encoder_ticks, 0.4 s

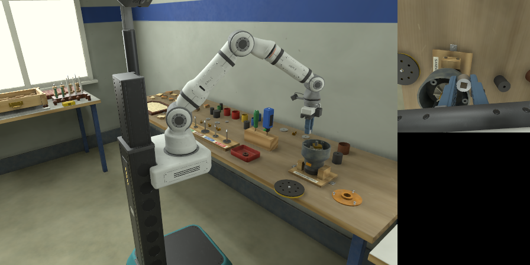R joints 26 36 88 0 55 -136, 593 -262 953, 1 0 -100, 94 33 1, 23. Torso joints 485. Base. Camera -444 -1104 1484, 44 81 -39, 87 -49 -4
2347,2461,3054,2052,2673,502,23,485,0,0,2048

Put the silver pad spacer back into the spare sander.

2425,2474,3017,2047,2701,387,0,485,0,0,2048
